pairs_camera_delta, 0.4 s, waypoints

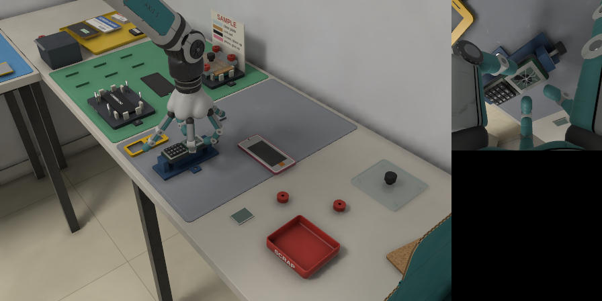R -77 -24 1082, 3 78 62, 60 48 -64, 50, tips 0 -33 135, 111 -36 131, 19 27 134, -20 27 134, -110 -36 131. Camera 706, -3 -78 -62

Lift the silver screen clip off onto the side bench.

position x=+0 y=+4 z=+3 rotation rx=+0.1 ry=+0.0 rz=+0.0 grip=-1 thumb thumb_x=+0 thumb_y=+0 thumb_z=+1 index index_x=+2 index_y=-1 index_z=-2 middle middle_x=+0 middle_y=+0 middle_z=+0 ring ring_x=+1 ring_y=-1 ring_z=-2 little little_x=-2 little_y=-1 little_z=-2
